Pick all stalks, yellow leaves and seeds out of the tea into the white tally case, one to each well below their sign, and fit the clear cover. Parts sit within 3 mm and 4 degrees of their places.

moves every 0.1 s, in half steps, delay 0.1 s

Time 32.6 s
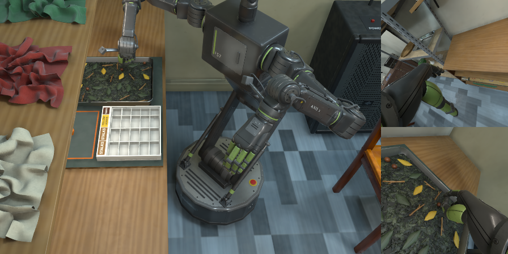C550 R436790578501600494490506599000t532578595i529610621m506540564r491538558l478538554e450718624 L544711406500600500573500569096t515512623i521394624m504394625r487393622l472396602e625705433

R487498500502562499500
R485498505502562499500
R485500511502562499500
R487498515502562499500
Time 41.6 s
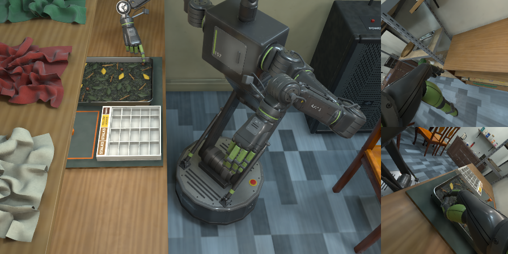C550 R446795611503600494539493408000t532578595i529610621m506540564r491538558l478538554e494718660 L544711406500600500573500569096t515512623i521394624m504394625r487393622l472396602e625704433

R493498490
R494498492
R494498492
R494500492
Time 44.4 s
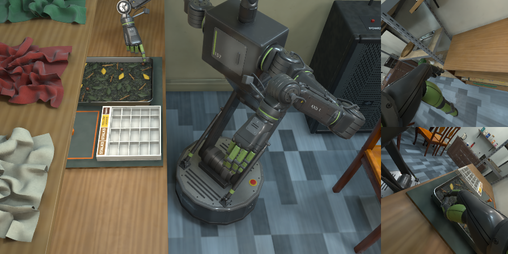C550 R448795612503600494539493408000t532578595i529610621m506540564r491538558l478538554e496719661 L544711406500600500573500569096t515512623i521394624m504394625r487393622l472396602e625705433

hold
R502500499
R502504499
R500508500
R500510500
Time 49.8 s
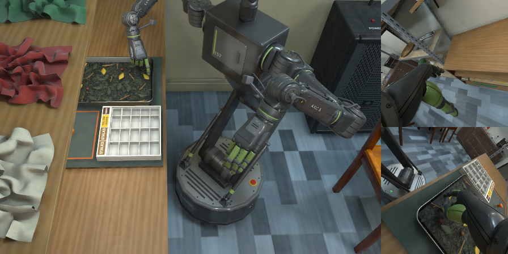C550 R453795591495599513539514409000t532578595i529610621m506540564r491538558l478538554e487714658 L544711406500600500573500569096t515512623i521394624m504394625r487393622l472396602e625704433

R489496496
R496490500e504508503
R500482500
R503476501
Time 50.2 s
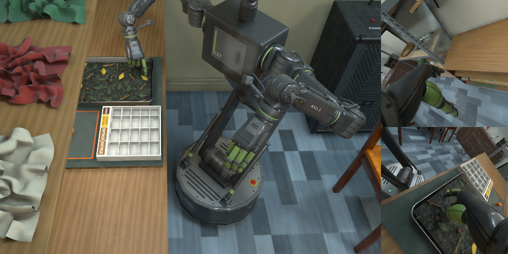C550 R451794591495599513539514409000t532578595i529610621m506540564r491538558l478538554e487715658 L544711406500600500573500569096t515512623i521394624m504394625r487393622l472396602e625704433

R503482501
hold
R500498500
hold
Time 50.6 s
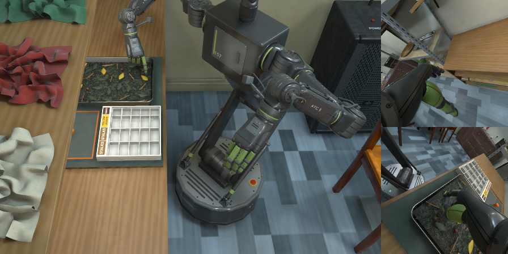C550 R451791591495599513539514409000t532578595i529610621m506540564r491538558l478538554e487715658 L544711406500600500573500569096t515512623i521394624m504394625r487393622l472396602e625704433

R498498501
R493490499500492500500
R485484496500482500500
R472482493500468500500
R463482491500456500500
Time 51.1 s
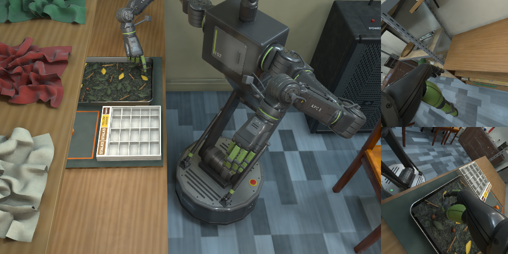C550 R449789590493599512547514413000t532578595i529610621m506540564r491538558l478538554e483715656 L544711406500600500573500569096t515512623i521394624m504394625r487393622l472396602e625704433

R456488488502446499500
R454496482503442501500
R457498479501440502500
R461498479500438500500
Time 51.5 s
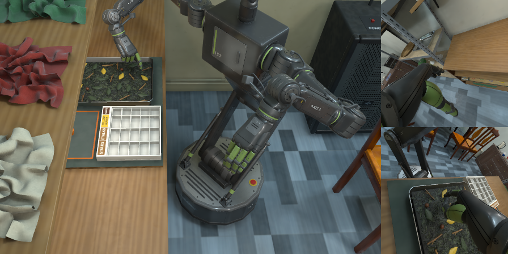C550 R439787587489599509578514439000t532578595i529610621m506540564r491538558l478538554e468717646 L544711406500600500573500569096t515512623i521394624m504394625r487393622l472396602e625704433

R467498478500438500500
R471498476501438502500
R475498476501436502500
R480498476502438499500
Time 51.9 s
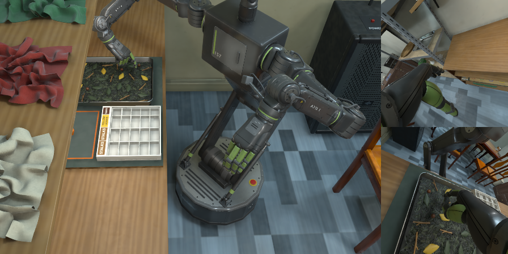C550 R431787581486599501598514488000t532578595i529610621m506540564r491538558l478538554e457718635 L544711406500600500573500569096t515512623i521394624m504394625r487393622l472396602e625704433

R484496476502438499500
R489496477501438502500e471498458
R492498479499438503500e477496465
R496498482500438500500e479496466
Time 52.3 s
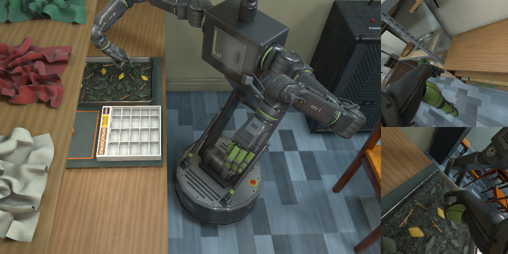C550 R428787576487599496595514529000t532578595i529610621m506540564r491538558l478538554e450718625 L544711406500600500573500569096t515512623i521394624m504394625r487393622l472396602e625704433

R501498484502440499500
R502496486501438502500
R506498488501438502500
R507498492500438500500
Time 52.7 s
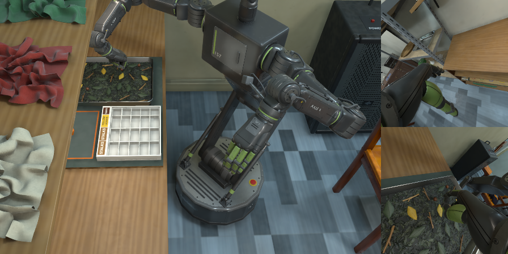C550 R428787572490599491571514569000t532578595i529610621m506540564r491538558l478538554e448718620 L544711406500600500573500569096t515512623i521394624m504394625r487393622l472396602e625704433

R510498497500438500500
R512498501500438500500
R512500506500438500500
R511500508500438500500
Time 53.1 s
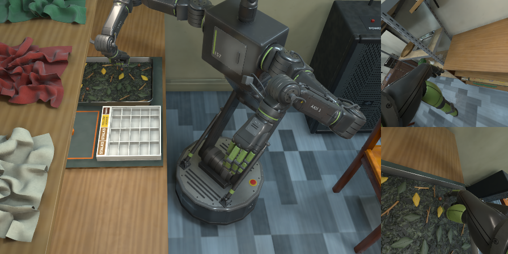C550 R430787571495599487532514594000t532578595i529610621m506540564r491538558l478538554e448718621 L544711406500600500573500569096t515512623i521394624m504394625r487393622l472396602e625704433

R510498513500440500500
R512498516502438499500
R510498522500438500500
R509498524500438500500
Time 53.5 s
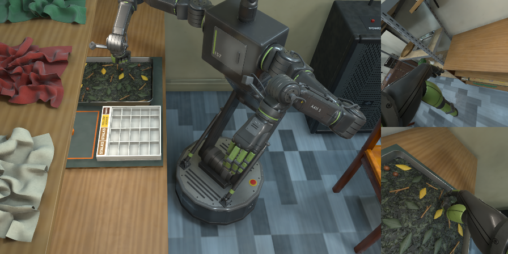C550 R432787574502599486486514598000t532578595i529610621m506540564r491538558l478538554e452718627 L544711406500600500573500569096t515512623i521394624m504394625r487393622l472396602e625704433

R508498530500438500500
R505498533500440500500
R505500538500438500500
R503500539500438500500
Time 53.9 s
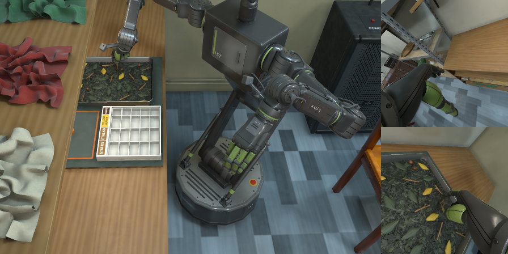C550 R433787580508599488443514581000t532578595i529610621m506540564r491538558l478538554e461717639 L544711406500600500573500569096t515512623i521394624m504394625r487393622l472396602e625704433

R500498542500438500500e571502566 Le500498500
R497498544501438502500e582506565
R495498545501436502500
R493498545500438500500
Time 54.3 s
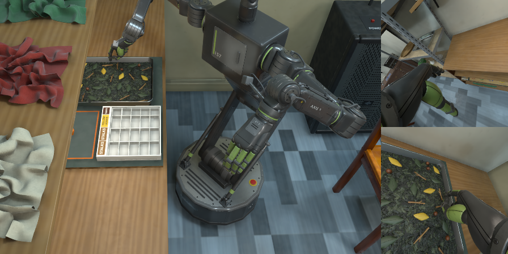C550 R433787590512599493412514546000t532578595i529610621m506540564r491538558l478538554e478718653 L544711406500600500573500569096t515512623i521394624m504394625r487393622l472396602e625704433

R488498545500438500500
R485498543500438500500
R484502536500442500500e552490520
R483506530500450500500e535492512
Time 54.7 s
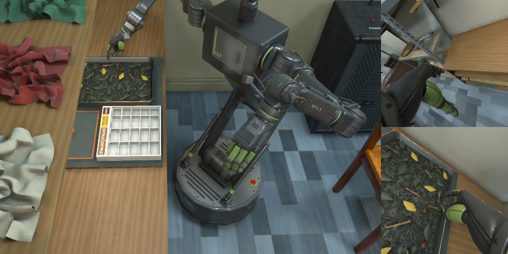C550 R430787599514599500401514502000t532578595i529610621m506540564r491538558l478538554e492715660 L544711406500600500573500569096t515512623i521394624m504394625r487393622l472396602e625704433

R486506522501464502500
R492504515501476502500
R496502506
hold
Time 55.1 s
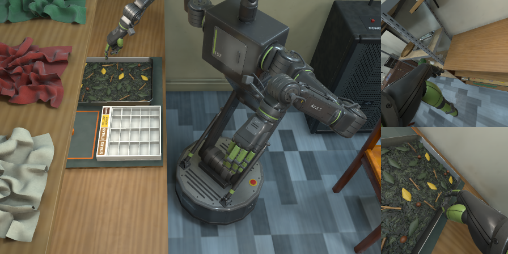C550 R427789604513599503403514478000t532578595i529610621m506540564r491538558l478538554e495713661 L544711406500600500573500569096t515512623i521394624m504394625r487393622l472396602e625704433

R500498500500500500500
hold
hold
R502510499
R504522498
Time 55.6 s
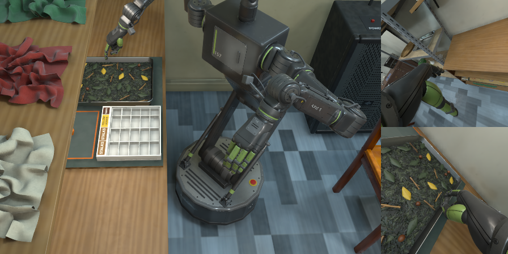C550 R427789604513599503403514478000t532578595i529610621m506540564r491538558l478538554e494713660 L544711406500600500573500569096t515512623i521394624m504394625r487393622l472396602e625704433

R503528496
R503526496
R504514489
R507502481
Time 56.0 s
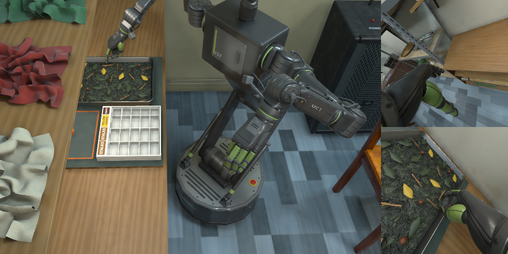C550 R428795603513599503403514478000t532578595i529610621m506540564r491538558l478538554e492714660 L544711406500600500573500569096t515512623i521394624m504394625r487393622l472396602e625704433

R508498474
R508498476e489510496
R507496486
R502492495
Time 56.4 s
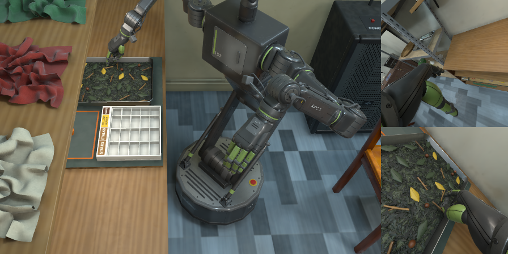C550 R429795598513599503403514478000t532578595i529610621m506540564r491538558l478538554e490715659 L544711406500600500573500569096t515512623i521394624m504394625r487393622l472396602e625704433

R500482500
R501474502
R503480501
hold
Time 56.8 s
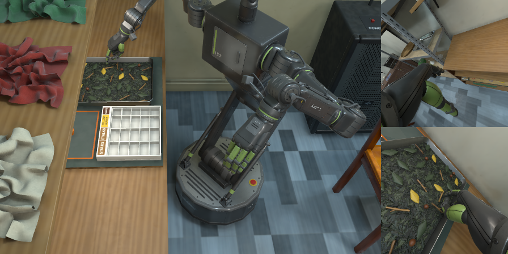C550 R429791598513599503403514478000t532578595i529610621m506540564r491538558l478538554e491715659 L544711406500600500573500569096t515512623i521394624m504394625r487393622l472396602e625704433

hold
R500500500
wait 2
R481492502
R456484505
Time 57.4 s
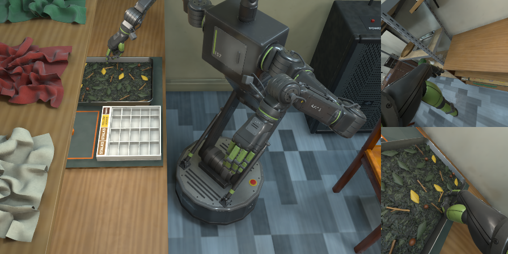C550 R428790598513599503403514478000t532578595i529610621m506540564r491538558l478538554e490715659 L544711406500600500573500569096t515512623i521394624m504394625r487393622l472396602e625704433

R422482508
R397484512e443510474
R385492510e435512467
R388498511e433510461
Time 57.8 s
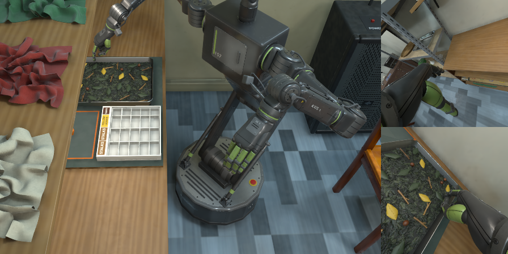C550 R407788600514599503404514478000t532578595i529610621m506540564r491538558l478538554e479716654 L544711406500600500573500569096t515512623i521394624m504394625r487393622l472396602e625704433

R413502508
R445504506
R475502503
R495498503
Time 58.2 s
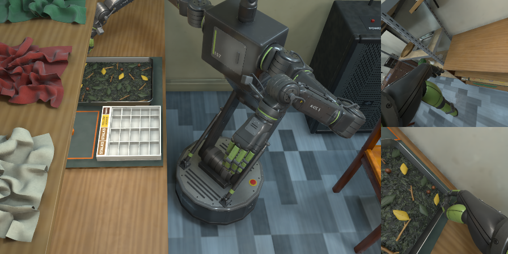C550 R393789601514599503404514478000t532578595i529610621m506540564r491538558l478538554e470717648 L544711406500600500573500569096t515512623i521394624m504394625r487393622l472396602e625704433

hold
hold
hold
hold
R510510502
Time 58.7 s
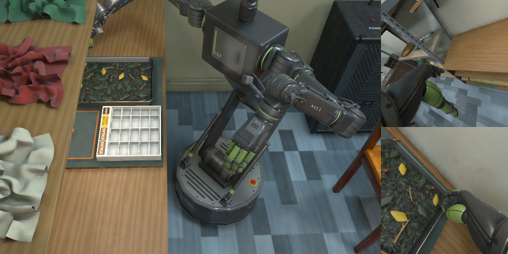C550 R393789602513599503403514478000t532578595i529610621m506540564r491538558l478538554e471717648 L544711406500600500573500569096t515512623i521394624m504394625r487393622l472396602e625704433

R515522504
R518526505
R517524503
R517514494
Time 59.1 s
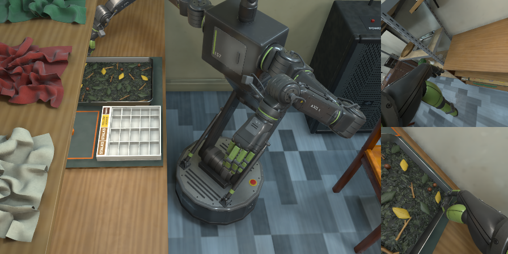C550 R396794602513599503403514478000t532578595i529610621m506540564r491538558l478538554e471717649 L544711406500600500573500569096t515512623i521394624m504394625r487393622l472396602e625704433

R516504483
R516498479
R515496480
R509494487
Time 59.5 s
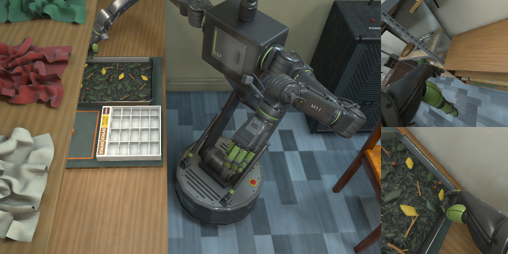C550 R399795599513599503403514478000t532578595i529610621m506540564r491538558l478538554e471716649 L544711406500600500573500569096t515512623i521394624m504394625r487393622l472396602e625704433

R505490496
R502482499
R500474500
R503482501
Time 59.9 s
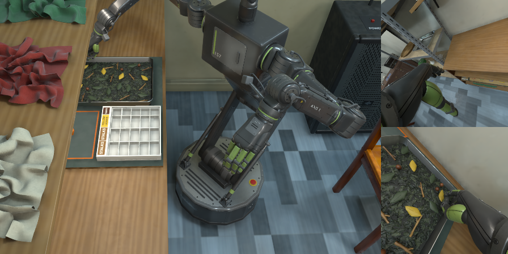C550 R400792598513599503403514478000t532578595i529610621m506540564r491538558l478538554e472716649 L544711406500600500573500569096t515512623i521394624m504394625r487393622l472396602e625704433

R503492501
hold
hold
R497496495499500503500
R493496490499500507500
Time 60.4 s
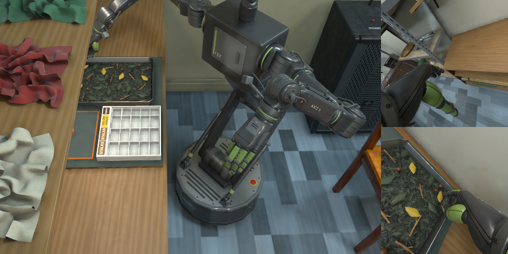C550 R400791598513599503403514478000t532578595i529610621m506540564r491538558l478538554e472716649 L544711406500600500573500569096t515512623i521394624m504394625r487393622l472396602e625704433

R485496483497500512500
R480496476497500517500
R475498472496500520500
R476502474496500520500
